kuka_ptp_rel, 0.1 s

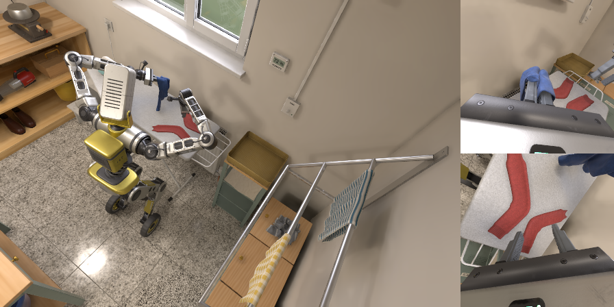R joints 129 53 -98 115 -65 82 -72, 395 -157 1074, 24 24 -94, 67 66 35, 58. L joints -36 133 42 117 -44 0 -18, 505 73 1114, 61 -74 -28, -78 -63 -2, 4. Torso joints 329. Base. Camera -514 -780 2195, 58 16 -80, 48 -86 18

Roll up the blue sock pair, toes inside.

L: PTP_REL {A1 -0.77, A2 -0.43, A3 -0.52, A4 -0.25, A5 -0.40, A6 -0.12, A7 -0.40}
L: GRIP(0.0)
